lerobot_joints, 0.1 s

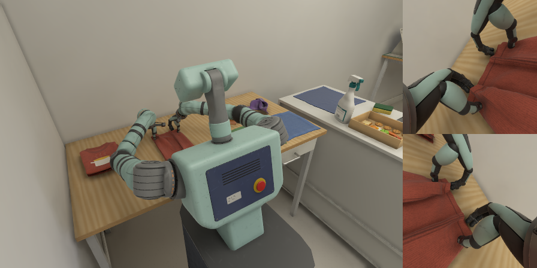R joints 84 37 -57 70 76 -70 47, 702 -68 795, 0 0 -100, 91 41 0, 32, tips 13 17 104, 18 61 105, 3 62 105. L joints 79 28 -42 68 66 -81 49, 705 55 795, 0 0 -100, -94 34 0, 32, tips 13 -17 104, 18 -62 105, 3 -62 105. Torso joints 129. Base. Camera -405 335 1523, 74 -39 -55, -48 -87 -4
{"right_j1.pos": 84.5, "right_j2.pos": 36.6, "right_j3.pos": -56.9, "right_j4.pos": 70.5, "right_j5.pos": 75.6, "right_j6.pos": -70.0, "right_j7.pos": 47.0, "right_grip.pos": 39, "right_thumb_x.pos": 12.5, "right_thumb_y.pos": 17.4, "right_thumb_z.pos": 104.4, "right_index_x.pos": 17.5, "right_index_y.pos": 61.3, "right_index_z.pos": 105.1, "right_middle_x.pos": 3.4, "right_middle_y.pos": 62.0, "right_middle_z.pos": 105.2, "left_j1.pos": 78.7, "left_j2.pos": 27.9, "left_j3.pos": -41.7, "left_j4.pos": 68.5, "left_j5.pos": 65.6, "left_j6.pos": -81.1, "left_j7.pos": 49.1, "left_grip.pos": 40, "left_thumb_x.pos": 12.5, "left_thumb_y.pos": -17.3, "left_thumb_z.pos": 104.2, "left_index_x.pos": 17.7, "left_index_y.pos": -61.8, "left_index_z.pos": 105.4, "left_middle_x.pos": 3.3, "left_middle_y.pos": -62.1, "left_middle_z.pos": 104.8, "t1.pos": 128.8, "forward.pos": 0.0, "left.pos": 0.0, "turn_left.pos": 0.0}

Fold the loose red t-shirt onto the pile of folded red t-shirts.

{"right_j1.pos": 84.3, "right_j2.pos": 36.4, "right_j3.pos": -57.0, "right_j4.pos": 70.0, "right_j5.pos": 75.4, "right_j6.pos": -69.6, "right_j7.pos": 46.6, "right_grip.pos": 40, "right_thumb_x.pos": 12.5, "right_thumb_y.pos": 16.4, "right_thumb_z.pos": 104.4, "right_index_x.pos": 17.5, "right_index_y.pos": 61.3, "right_index_z.pos": 105.1, "right_middle_x.pos": 3.4, "right_middle_y.pos": 62.2, "right_middle_z.pos": 105.1, "left_j1.pos": 78.8, "left_j2.pos": 27.7, "left_j3.pos": -41.7, "left_j4.pos": 67.9, "left_j5.pos": 65.5, "left_j6.pos": -80.6, "left_j7.pos": 48.7, "left_grip.pos": 40, "left_thumb_x.pos": 12.5, "left_thumb_y.pos": -17.1, "left_thumb_z.pos": 104.3, "left_index_x.pos": 17.7, "left_index_y.pos": -61.7, "left_index_z.pos": 105.4, "left_middle_x.pos": 3.3, "left_middle_y.pos": -62.2, "left_middle_z.pos": 104.8, "t1.pos": 128.6, "forward.pos": 0.1, "left.pos": 0.1, "turn_left.pos": 0.0}
